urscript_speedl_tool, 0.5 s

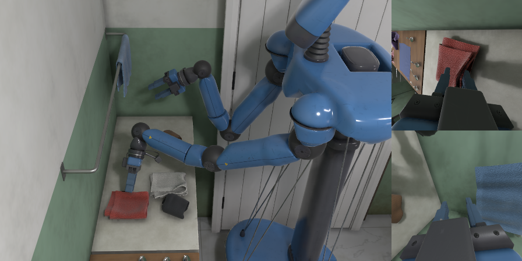R -154 944 1468, -88 47 -3, -47 -88 -2, 44. L -235 1177 1135, -18 76 -62, -3 63 78, 33. Base. Camera 2014, 1 62 79, 100 -2 0

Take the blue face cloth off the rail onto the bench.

speedl(in_tool([0.000, 0.000, 0.000, 0.00, 0.00, 0.00]), a=5) # right
rq_move(137) # right
speedl(in_tool([0.001, -0.033, -0.070, -0.48, 0.20, -0.12]), a=5) # left
rq_move(158) # left
set_base([0.000, 0.000, 0.000])
